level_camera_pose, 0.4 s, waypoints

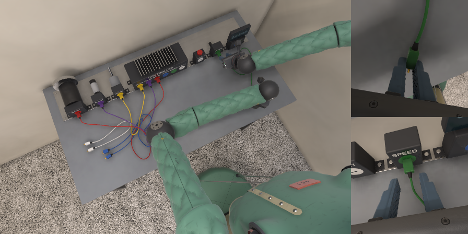R 272 1064 639, -30 73 62, 90 0 44, 31. L 392 1094 375, -7 100 3, 94 7 -35, 12. Base. Camera 1141, 1 96 27, 100 -1 0
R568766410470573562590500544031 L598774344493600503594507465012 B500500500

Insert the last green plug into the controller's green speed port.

L587772349486598515568521430000
